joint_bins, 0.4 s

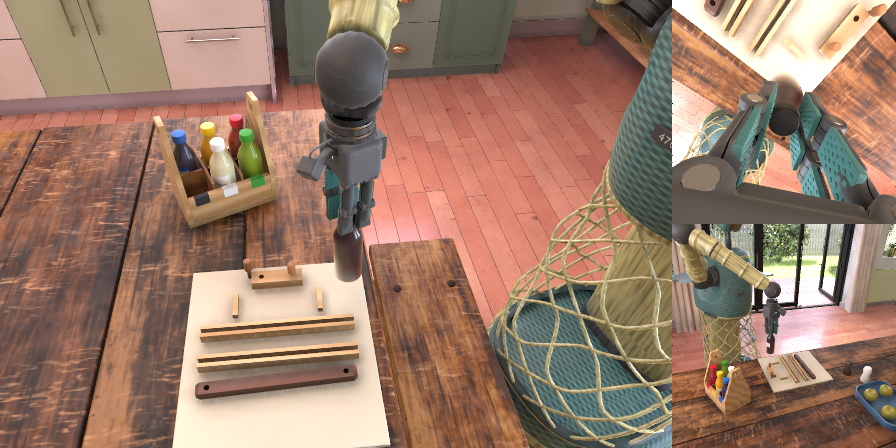R joints 134 23 39 107 -53 -56 49, 711 -91 203, 0 0 -100, 8 -100 0, 24. Torso joints 588. Camera 941 412 741, -27 -65 -71, -92 39 0

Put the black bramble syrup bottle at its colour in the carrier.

132 147 125 108 128 106 98 46 128
